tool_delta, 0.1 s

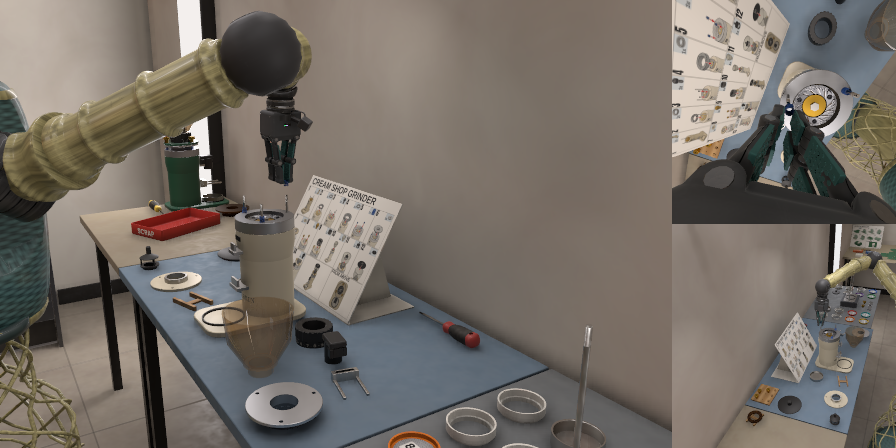R -132 265 1390, -4 100 5, -79 0 -62, 11. Base. Camera 594, 0 27 96, 100 1 0

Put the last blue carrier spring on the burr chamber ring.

R501500506500500500496
